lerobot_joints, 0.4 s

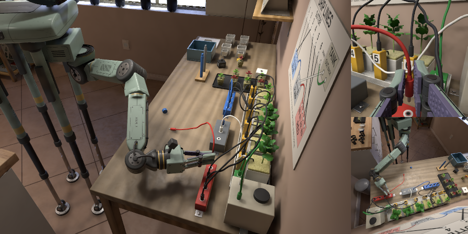R joints 38 109 129 69 140 93 -118, 751 -552 97, 100 6 -4, 6 -100 3, 10. Torso joints 585. Base. Camera 610 -1104 724, 4 78 -63, 100 -6 -1
{"j1.pos": 37.7, "j2.pos": 108.7, "j3.pos": 129.2, "j4.pos": 68.6, "j5.pos": 140.4, "j6.pos": 93.2, "j7.pos": -117.8, "grip.pos": 9, "t1.pos": 585.2, "forward.pos": 0.0, "left.pos": 0.0, "turn_left.pos": 0.0}

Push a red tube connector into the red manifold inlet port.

{"j1.pos": 37.7, "j2.pos": 108.8, "j3.pos": 129.1, "j4.pos": 68.7, "j5.pos": 140.4, "j6.pos": 93.3, "j7.pos": -117.8, "grip.pos": 0, "t1.pos": 585.2, "forward.pos": 0.1, "left.pos": 0.2, "turn_left.pos": 0.0}
